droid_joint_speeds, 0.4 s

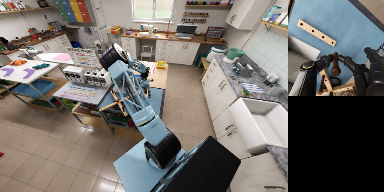R joints -2 53 -47 99 46 52 136, 639 -341 161, -5 2 -100, -93 36 6, 8, tips 0 -18 175, 30 94 176, 0 14 177, -30 94 176. Torso joints 656. Base. Camera 3 155 947, 54 -41 -73, -61 -79 0

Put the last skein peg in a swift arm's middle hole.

[-0.38, -0.19, 0.03, 0.25, -0.08, -0.15, -0.02, 1.00, 0.000, 0.000, 0.000, 0.000, 0.000, 0.000, 0.000, 0.000, 0.000, 0.000, 0.000, 0.000, 0.000, 0.000, 0.000, 0.000]
